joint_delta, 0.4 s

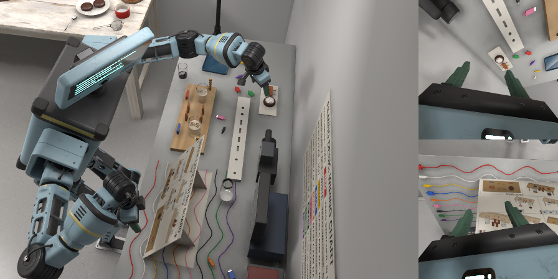R joints 89 83 -33 135 104 -107 38, 339 -366 273, 13 2 -99, -25 97 -1, 72. L joints 122 25 -72 56 65 -102 66, 691 278 288, 23 20 -95, -64 77 0, 78. Torso joints 404. Base. Camera 627 -908 1492, -7 59 -80, 99 15 2

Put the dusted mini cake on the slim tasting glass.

R500498499499499498501500 L500499500497500501498500 B501562500
